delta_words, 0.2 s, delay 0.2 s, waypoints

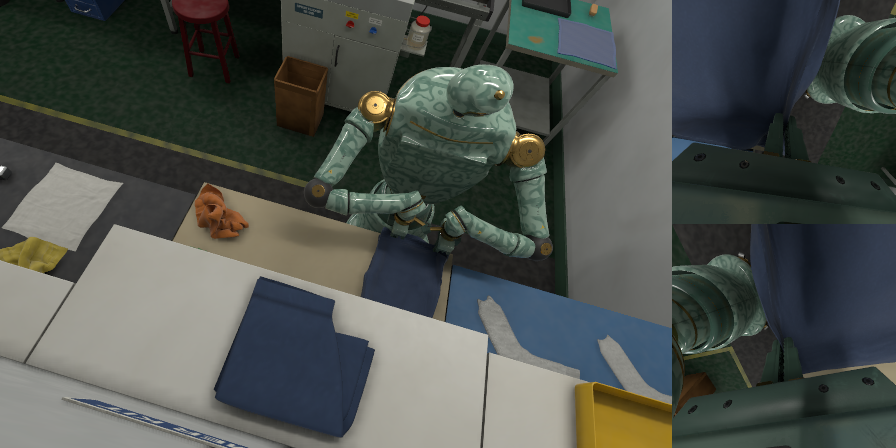R 335 1179 580, 0 100 -1, -26 0 -97, 3. L 485 1178 529, 0 100 -1, 27 1 96, 5. Base. Camera 1198, 9 89 46, 99 -10 0

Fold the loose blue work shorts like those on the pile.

R right 9 down 1 away 35 tipaway 0 close 3 L right 11 down 1 away 35 tipaway 1 close 5 B500500499
